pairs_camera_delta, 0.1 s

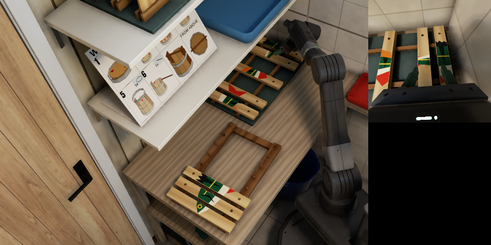R 458 -354 2080, -38 16 91, 63 -68 38, 58. Base. Camera 1604, -14 -59 -80

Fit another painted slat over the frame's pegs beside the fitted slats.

position x=+13 y=-20 z=+19 rotation rx=+0.5 ry=-0.6 rz=+0.2
